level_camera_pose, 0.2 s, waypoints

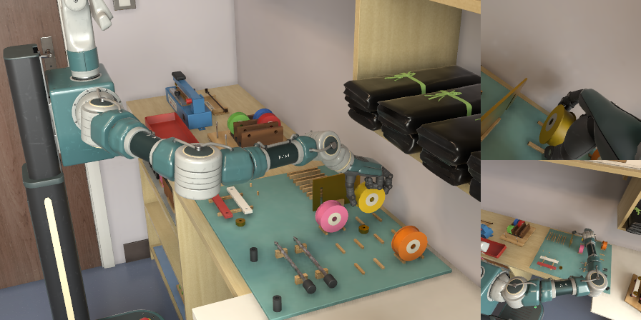R 289 747 1353, 20 98 7, 92 -21 33, 71, tips 15 5 125, 24 90 125, 6 91 125, -10 41 58, -22 41 52. Base. Camera 833, -2 43 90, 100 4 0
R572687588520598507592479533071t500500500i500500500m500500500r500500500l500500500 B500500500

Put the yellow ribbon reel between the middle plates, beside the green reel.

R572676589520598507592479534056t500511500i499493501m500495500r500501498
